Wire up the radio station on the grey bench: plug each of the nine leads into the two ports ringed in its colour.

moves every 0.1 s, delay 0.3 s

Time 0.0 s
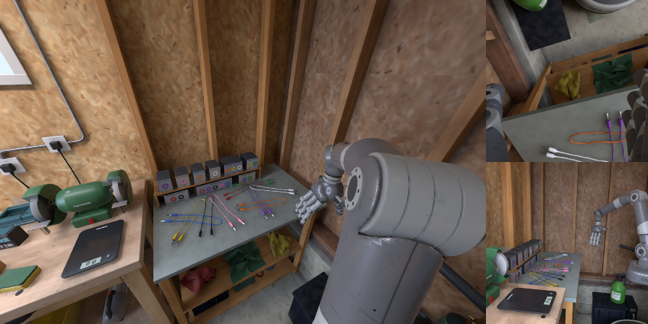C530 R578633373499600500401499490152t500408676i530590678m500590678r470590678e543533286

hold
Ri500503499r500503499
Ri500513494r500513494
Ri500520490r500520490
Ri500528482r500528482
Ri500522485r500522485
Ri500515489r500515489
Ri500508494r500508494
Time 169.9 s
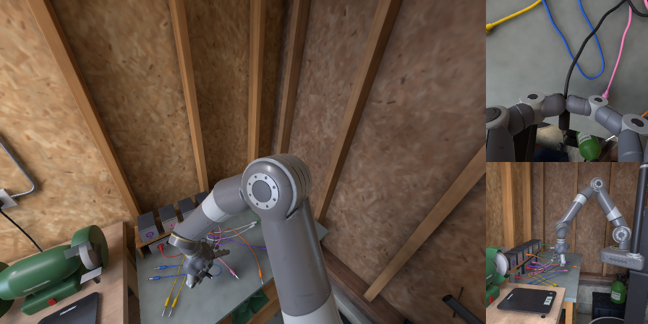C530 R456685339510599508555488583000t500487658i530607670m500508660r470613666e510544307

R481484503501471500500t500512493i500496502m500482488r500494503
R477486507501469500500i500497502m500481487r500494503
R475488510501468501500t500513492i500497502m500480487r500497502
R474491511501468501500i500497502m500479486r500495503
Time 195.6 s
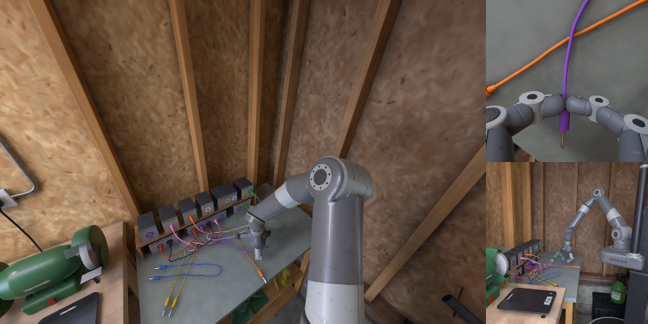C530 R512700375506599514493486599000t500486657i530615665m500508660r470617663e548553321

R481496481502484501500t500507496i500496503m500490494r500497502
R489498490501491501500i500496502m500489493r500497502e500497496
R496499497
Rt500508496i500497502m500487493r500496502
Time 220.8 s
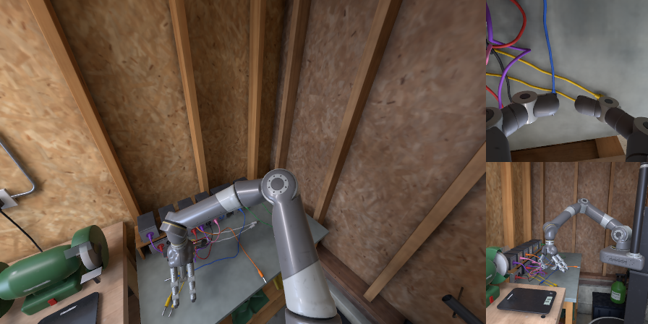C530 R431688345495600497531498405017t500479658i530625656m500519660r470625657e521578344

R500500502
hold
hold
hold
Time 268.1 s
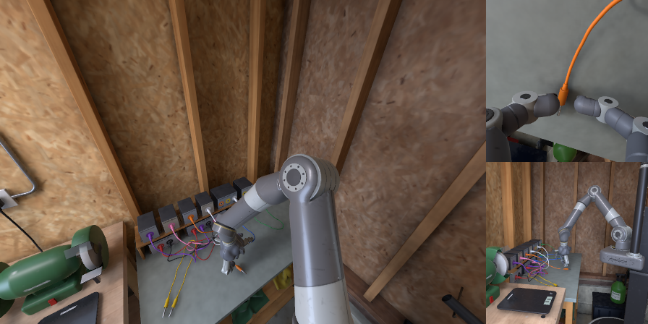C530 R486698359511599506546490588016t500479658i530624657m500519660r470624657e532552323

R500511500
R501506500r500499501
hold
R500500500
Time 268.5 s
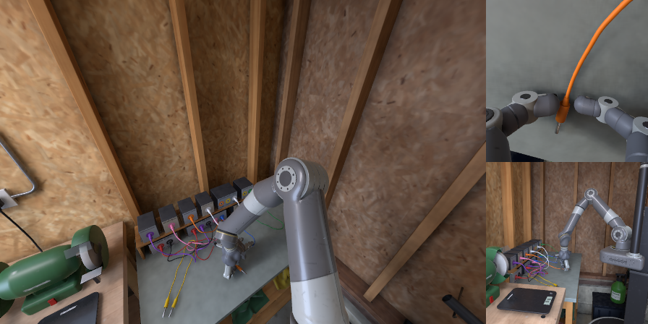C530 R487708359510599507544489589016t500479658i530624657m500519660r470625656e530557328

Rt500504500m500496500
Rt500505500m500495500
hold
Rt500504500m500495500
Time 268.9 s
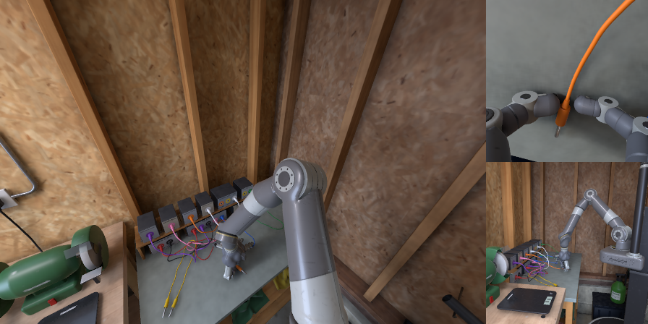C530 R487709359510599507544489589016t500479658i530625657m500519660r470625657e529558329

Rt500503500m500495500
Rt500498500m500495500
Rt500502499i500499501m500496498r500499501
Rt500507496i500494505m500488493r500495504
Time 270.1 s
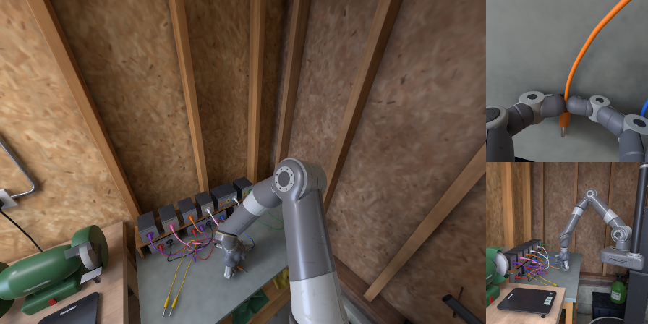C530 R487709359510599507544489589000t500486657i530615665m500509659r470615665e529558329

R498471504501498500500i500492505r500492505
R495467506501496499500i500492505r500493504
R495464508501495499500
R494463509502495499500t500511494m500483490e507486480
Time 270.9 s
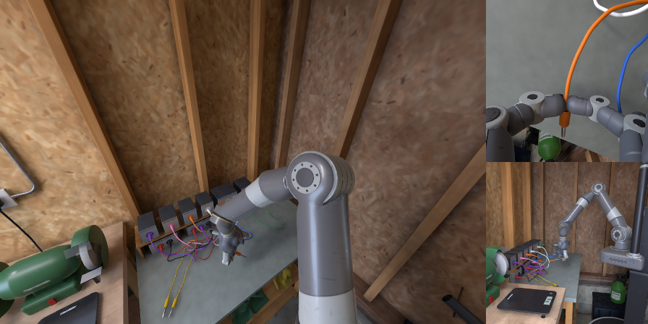C530 R484684363510599512535485592000t500487657i530600675m500509659r470599675e534547316

R500497501t500507496i500499500m500488493r500498501
Rt500505497m500491495r500498501
R500500500r500497501
Rt500506497i500498501r500498500
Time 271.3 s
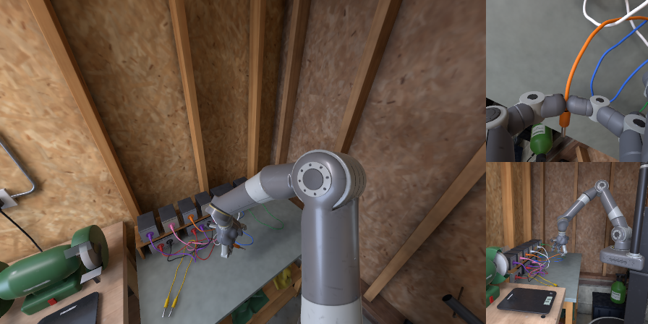C530 R483676365511599513531484594000t500487657i530599675m500509659r470597676e534543310

Ri500497501r500499500
hold
hold
R500499501500498500500
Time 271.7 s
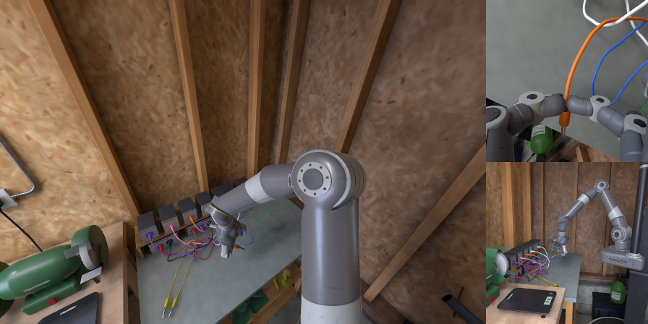C530 R483676365511599513531484594000t500486658i530598675m500510660r470594677e534543310

R499497505500491500500
R499495510501483499500
R499494514501477499500m500489494
R498494515501473499500t500508496m500487493e512502503
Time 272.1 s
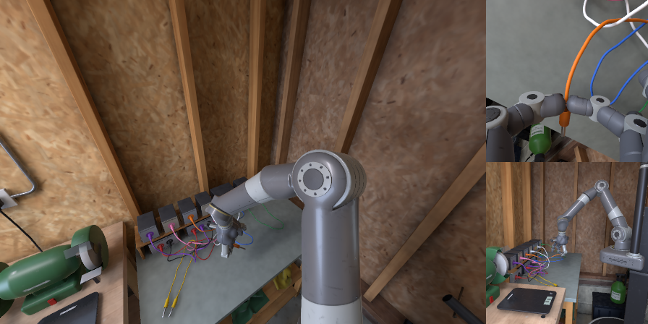C530 R483676365510599514528484595000t500486658i530595676m500510660r470595676e534543310

R499494516502471499500t500509495m500486492e514503504
R500494516502471499500t500510494m500484490
R499494517502471499500t500512493m500482489
R499495517502471499500t500513492m500480487
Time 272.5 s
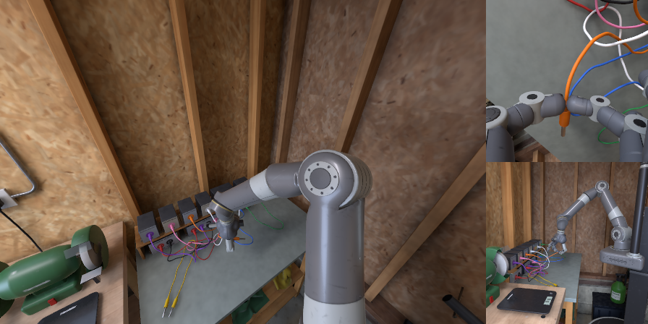C530 R482674371507598518497483598000t500486658i530595676m500510660r470595676e538544311

R500496517502471500500i500499500
R500497518502471500500e522511509
R499497518502471500500e523514512
R499498518502471500500e523516513
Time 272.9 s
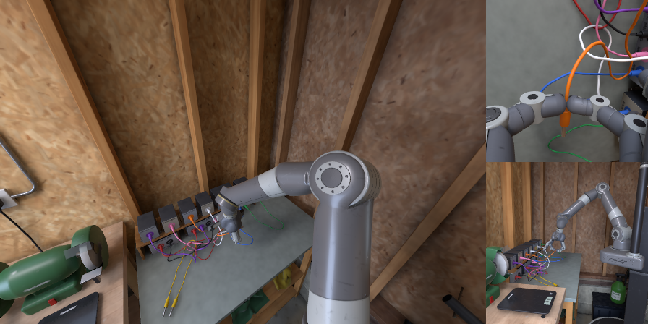C530 R481671378499598522453480586000t500487657i530595676m500509660r470595676e544546313

R499499518503471500500
R498500518503471501500
R497500518502471501500
R497501518502471501500
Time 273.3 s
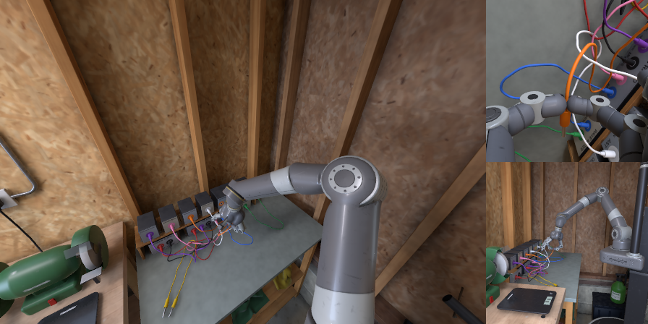C530 R481670387488597522417478551000t500487657i530594676m500509660r470595676e554552318

R497502518502471501500
R497502518501471501500e516532521
R496502518501471502500
R496503518501471502500
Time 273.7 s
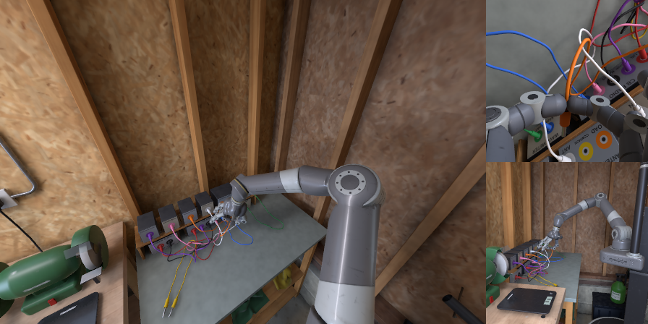C530 R479670394478596517404476514000t500487657i530594676m500509660r470595676e563561325

R496503517501472501500
R494503516501475501500
R493504516501483501500
R492504515501491501500
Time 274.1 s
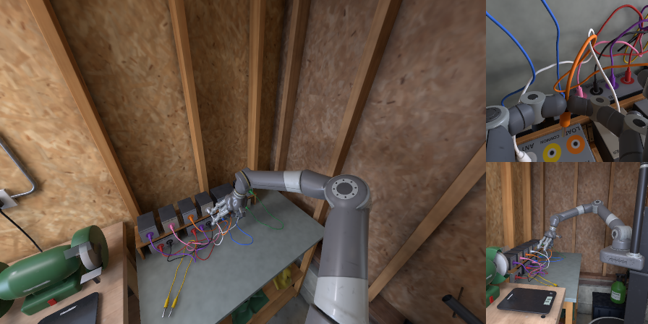C530 R477671403469595505410473466000t500487657i530594676m500509660r470595676e568576334

R495502509
Rt500511493m500482489r500499500
R500499499501500500500t500508496i500499501m500487493r500498501
Rt500506497m500491495
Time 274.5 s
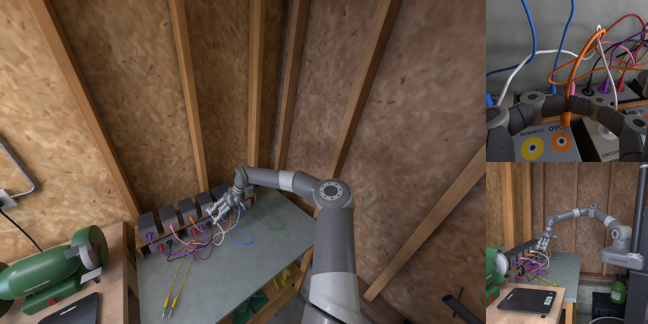C530 R474673409467595499420472446000t500487657i530594676m500509660r470595676e564584341

R499500501500500499500t500505497
R498500506497499497500t500505497m500492496r500501500
R494499510495498496500i500501499m500492496
R493500510496498497500t500504498m500493497
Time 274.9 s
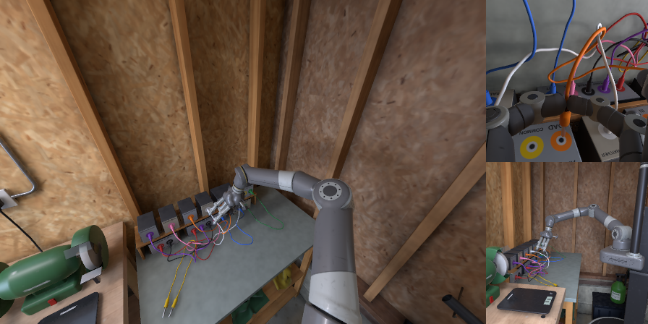C530 R474673410467595499421472446000t500487658i530594677m500510660r470593677e563584341

R495502507
R497502505
R498502504i500501500m500494497r500501499
R497500504502500501500i500502499r500502499
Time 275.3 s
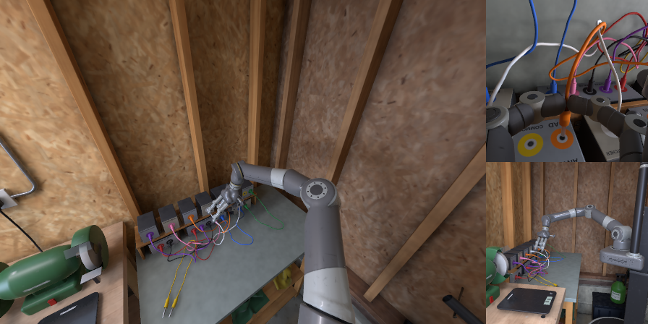C530 R473673413472596493421473445000t500486658i530594677m500510660r470594677e556586345

R497499504503499502500t500504498i500503499
R499499503r500503499
Ri500503499r500502499
Rr500502499
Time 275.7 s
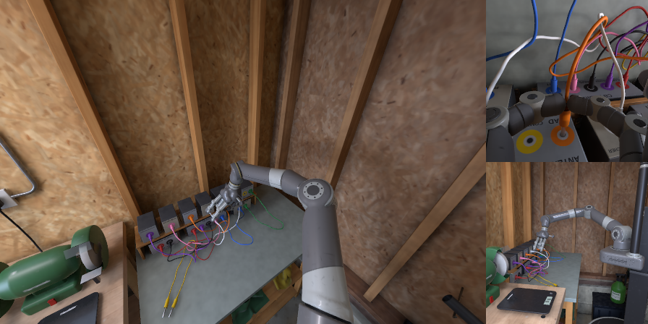C530 R471673415471596495421473445001t500486658i530595676m500510661r470595676e554587346

hold
R500499500
R498499503501499501500
R495499506503498502500
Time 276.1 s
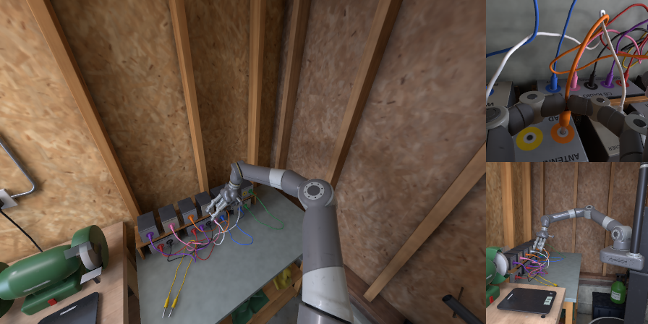C530 R470673416470595495422473444001t500486658i530599675m500510661r470598675e554588346

R494499508r500501499e499507503
R494498510501499501500t500505497i500499500m500492496r500499500
R494499509i500498501m500491495r500498501
R494498510t500506496i500497501m500490494r500497501
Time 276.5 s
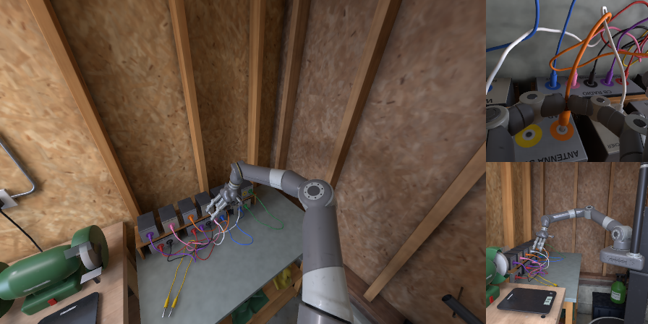C530 R470673417469595497423473442001t500486659i530599675m500510661r470598675e554588346

R493498511t500507496m500489494
R492498513t500508495i500498501m500488493r500498501
R493498511
hold
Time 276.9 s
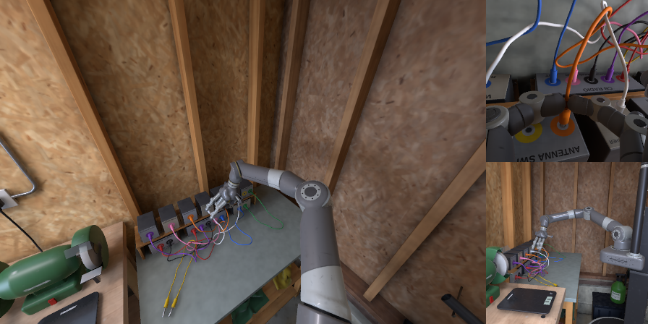C530 R468673419468595496423472442002t500486659i530597675m500511661r470597675e552591348

R498498502i500499500
R499499500
R500499498
R500499498
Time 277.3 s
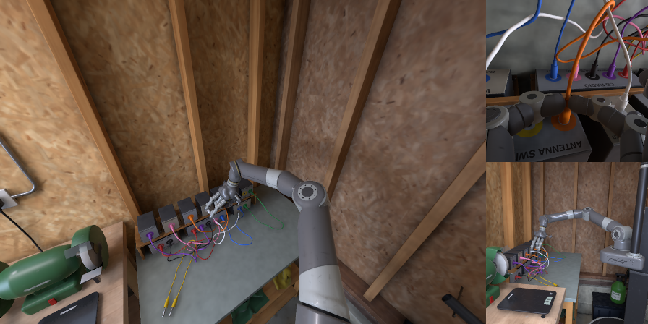C530 R467673421468595497423472442002t500486659i530595676m500511661r470595676e551592349

R500499498
hold
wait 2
Rt500507496i500503499m500490494r500502499
Rt500501497i500514493m500497496r500514493
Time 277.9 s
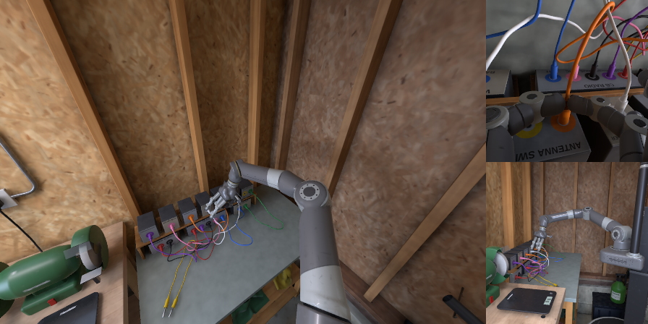C530 R468673420468595497423473442001t500486659i530594676m500510661r470595676e552591348

Rt500496499i500518490m500505499r500524486
Rt500494499i500522486m500508500r500522486
Rt500494499i500519487m500510501r500518487
Ri500513490m500506501r500507494
Rt500498500i500507494m500502500r500505496
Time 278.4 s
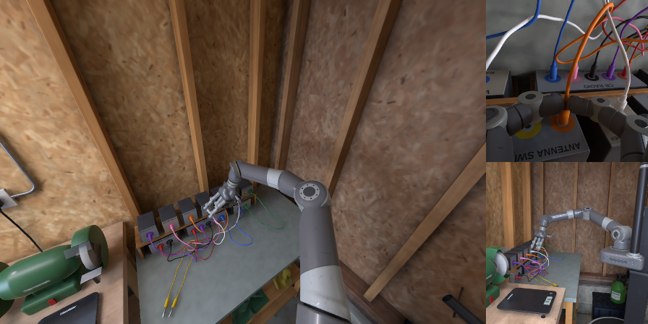C530 R467673420468595497423473442005t500484658i530608669m500512659r470612667e552591348

Rr500503497
R503496496
R507488488500499500500r500502498
R506485477501494499500r500504496
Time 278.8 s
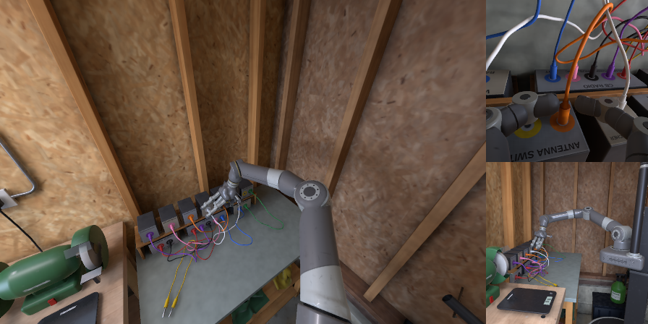C530 R467673420468595497424473442017t500479657i530623658m500519660r470623659e552591348

R498488465501485498500
R490494457501477497500
R486499454501473496500e498492497
R485503453501472496500r500503497
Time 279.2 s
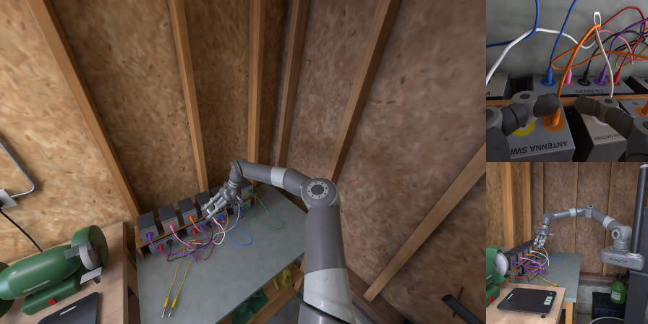C530 R469669415469595497426474438017t500479658i530625657m500519660r470622660e556586345

R483506453501471497500
R481508454502471497500
R480510454502471497500r500503497
R480512455502472498500e486500503
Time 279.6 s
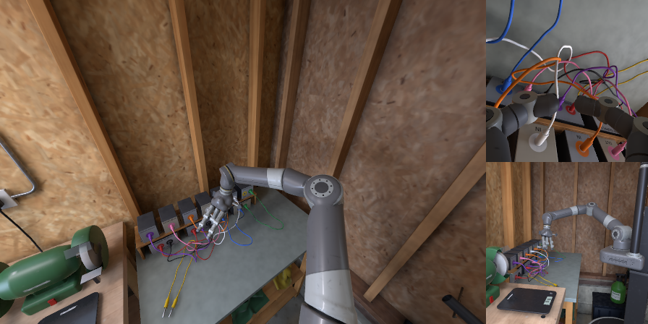C530 R464668394477597489454479414017t500479658i530625657m500519660r470622660e556581342

R479514456503472499500e485502504
R479515457503472499500e482501504
R478516457503472499500r500503497e478502505
R477518459503472499500e476504506
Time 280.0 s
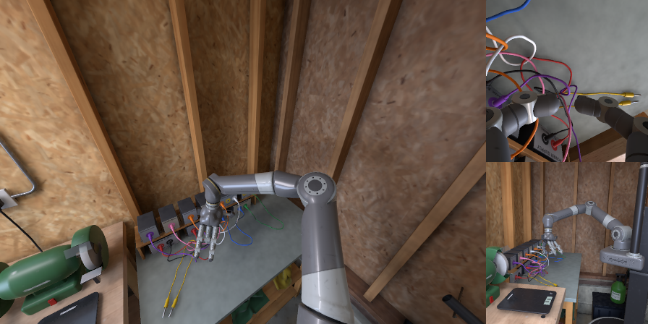C530 R455673371488598484501484401017t500479658i530625657m500519660r470621661e550579342

R476519460504472500500e473505506
R475519461504472501500r500503497
R475520462503472501500
R475521463503472501500r500503497
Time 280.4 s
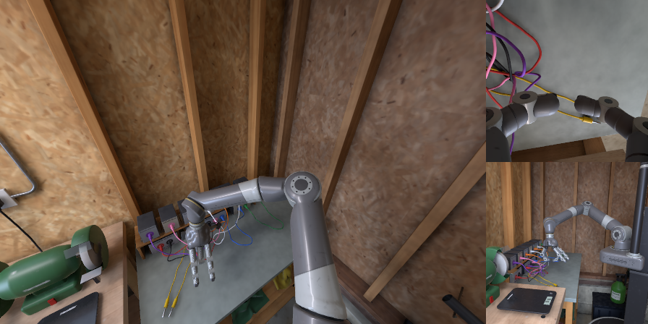C530 R446680355495599486539489409017t500479658i530625657m500519660r470620661e541580345

R474520465503473502500r500503497
R477518469502477502500r500503497e472511503
R482514477502482502500r500503497e478511503
R489508486501489502500r500504496
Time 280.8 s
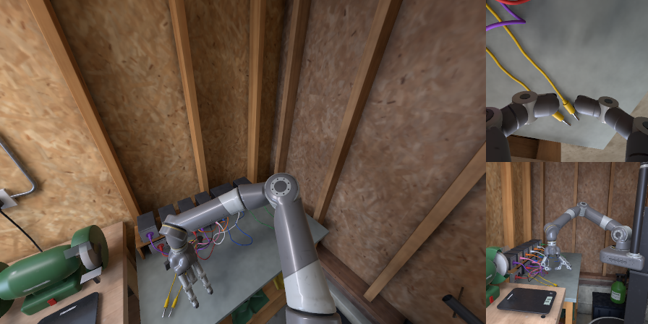C530 R433690336499600491578495438017t500479658i530625657m500519660r470618663e526582346

R495503494500496501500
Rr500506495
hold
hold
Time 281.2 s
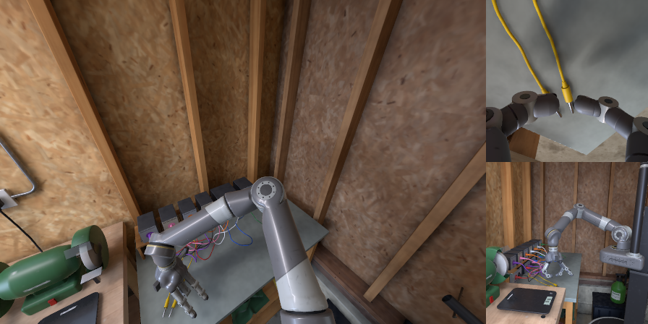C530 R427696327499600493591498458017t500479658i530625657m500519660r470615665e516586347

R500512500r500505496
R499524500r500505496
R499526500500499501500r500505496
R500521499r500505496
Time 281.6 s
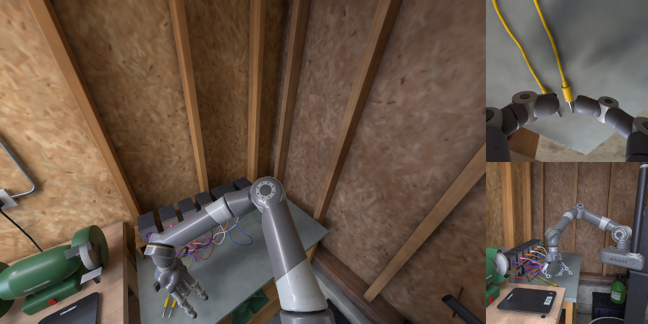C530 R426697327499600493591498458017t500479658i530625657m500519660r470618663e516587347

R501515500
R500511501t500504500m500496500
Rt500505500m500495500e500507502
R500501499m500495500
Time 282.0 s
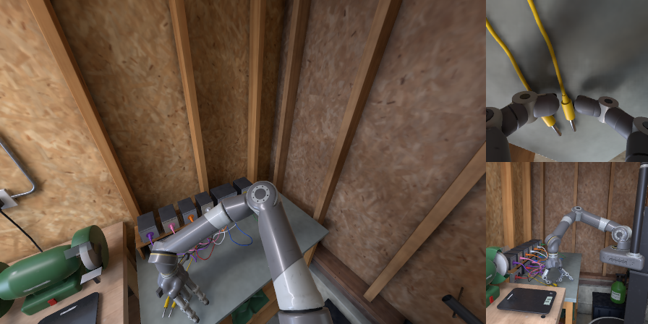C530 R426707327499600493591498459017t500479658i530625657m500519660r470623658e513592349

Rt500504500m500495500
Rt500503500m500495500
Rt500504500m500495500
Rt500504500m500495500
